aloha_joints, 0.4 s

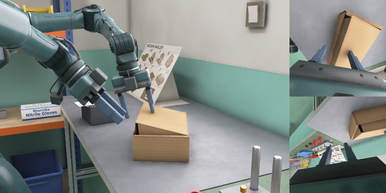R joints 97 39 -110 129 38 -79 101, 471 -123 156, 71 0 -71, 1 100 1, 40. L joints 97 27 -108 96 82 -69 -20, 509 92 104, 22 -1 -97, 97 -2 22, 68. Torso joints 336. Base. Camera 555 -816 358, -3 97 -22, 100 3 -1
[1.686, 0.475, -1.893, 1.681, 1.428, -1.205, -0.344, 0.62, 1.695, 0.686, -1.920, 2.249, 0.671, -1.375, 1.768, 0.36, 0.336, 0.000, 0.000, 0.000]

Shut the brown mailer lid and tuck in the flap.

[1.721, 0.489, -1.842, 1.665, 1.501, -1.254, -0.463, 0.61, 1.696, 0.685, -1.919, 2.249, 0.671, -1.377, 1.768, 0.36, 0.336, 0.000, 0.000, 0.001]
